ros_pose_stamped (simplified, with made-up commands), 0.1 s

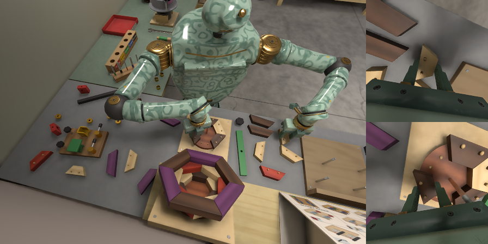R 408 -101 68, 0 0 -100, -21 98 0, 36. L 434 334 30, 0 -1 -100, 19 98 -1, 36. Base. Camera 759 -179 790, -50 3 -87, 7 100 -1
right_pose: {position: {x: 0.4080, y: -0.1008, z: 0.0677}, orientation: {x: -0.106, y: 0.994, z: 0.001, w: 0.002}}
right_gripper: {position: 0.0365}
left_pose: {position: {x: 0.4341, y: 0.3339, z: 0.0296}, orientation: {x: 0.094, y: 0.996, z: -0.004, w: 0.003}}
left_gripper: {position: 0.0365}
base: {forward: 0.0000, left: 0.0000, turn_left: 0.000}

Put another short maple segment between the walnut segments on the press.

right_pose: {position: {x: 0.4085, y: -0.1006, z: 0.0682}, orientation: {x: -0.107, y: 0.994, z: 0.001, w: 0.002}}
right_gripper: {position: 0.0515}
left_pose: {position: {x: 0.4326, y: 0.3330, z: 0.0430}, orientation: {x: 0.094, y: 0.996, z: -0.004, w: 0.002}}
left_gripper: {position: 0.0265}
